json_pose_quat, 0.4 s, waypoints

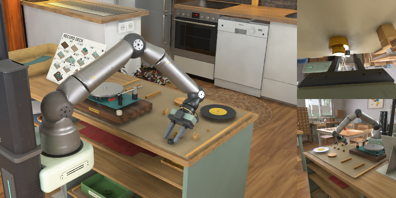R 433 -218 34, -77 0 -64, 0 -100 0, 42. Base. Camera -681 -1052 784, 70 60 -38, 66 -75 1
{"arm": {"position": [0.433, -0.218, 0.034], "rotation": [0.000, 0.906, 0.002, -0.423], "gripper": 0.042}, "base": [0.000, 0.000, 0.000]}

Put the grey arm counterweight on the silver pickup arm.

{"arm": {"position": [0.433, -0.218, 0.025], "rotation": [0.000, 0.907, 0.002, -0.422]}}
